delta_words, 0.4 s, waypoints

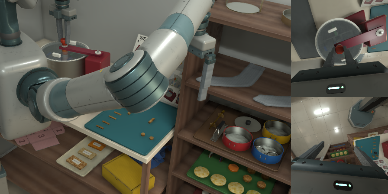R 153 516 898, 0 100 0, -60 0 80, 128. L -348 716 1618, 0 100 1, 85 1 -52, 33. Base. Camera 1012, 4 53 85, 100 -7 0

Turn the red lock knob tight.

R away 1 L right 1 down 10 tipnear 1 cw 58 close 14 B500500500
